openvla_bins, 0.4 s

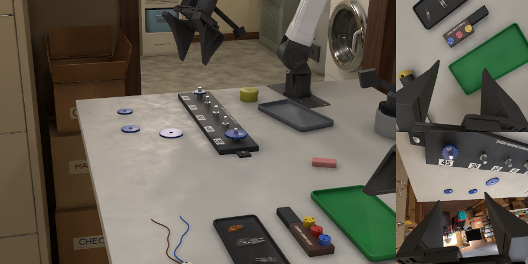R -8 -172 1398, -40 91 -11, 69 21 -70, 75. L 246 67 825, -45 81 37, 47 -14 87, 75. Camera 467, 1 -93 -37

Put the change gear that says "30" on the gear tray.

139 140 144 132 158 155 156 128 128 128 128 128 128 255
